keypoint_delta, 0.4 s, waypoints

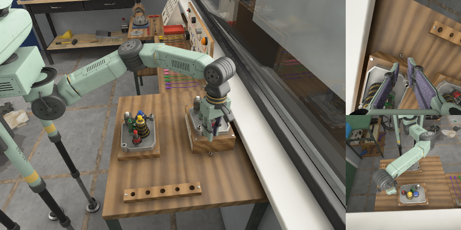R 119 573 575, -1 100 0, -90 -1 -44, 20. Base. Camera 708, -2 65 76, 100 3 0

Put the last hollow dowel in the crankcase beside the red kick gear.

R508585494503499497502500500 B500500500
